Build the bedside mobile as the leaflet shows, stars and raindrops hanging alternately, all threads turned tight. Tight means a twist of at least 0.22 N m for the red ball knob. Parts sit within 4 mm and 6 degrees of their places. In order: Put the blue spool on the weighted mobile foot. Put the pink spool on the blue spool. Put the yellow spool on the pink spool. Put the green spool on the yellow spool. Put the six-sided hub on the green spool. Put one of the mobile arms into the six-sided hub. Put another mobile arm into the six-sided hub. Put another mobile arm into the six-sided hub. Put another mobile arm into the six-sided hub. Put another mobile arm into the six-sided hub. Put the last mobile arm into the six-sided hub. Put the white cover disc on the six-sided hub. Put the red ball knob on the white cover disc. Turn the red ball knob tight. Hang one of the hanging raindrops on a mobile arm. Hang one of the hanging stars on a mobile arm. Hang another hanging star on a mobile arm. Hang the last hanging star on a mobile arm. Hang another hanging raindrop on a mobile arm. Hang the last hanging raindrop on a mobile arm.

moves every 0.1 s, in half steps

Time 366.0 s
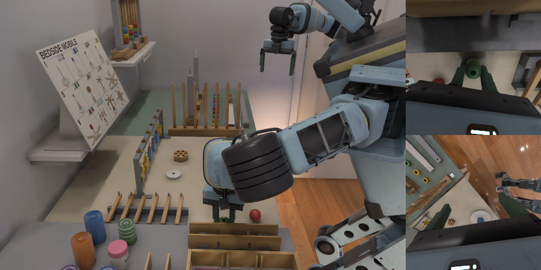C525 R572582576500600500588500453110e640540609 L511655434500600500405500531032e519564366

L502458504
L506438521e496472505
L510428540
L511424557
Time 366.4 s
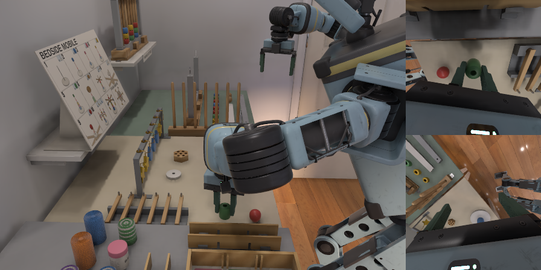C525 R572582576500600500588500453110e640540609 L512643438500600500405500531032e518559367

L515426566
L518430571
L518432574
L517432575e471460573
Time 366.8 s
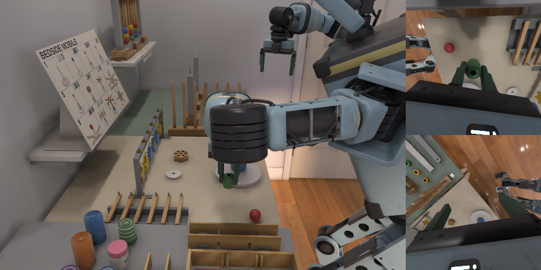C525 R572582576500600500588500453110e640540609 L515627454500600500405500530032e511553379

L517434575e474458573
L517434575e482456572
Re501496498 L517434575
L517434575
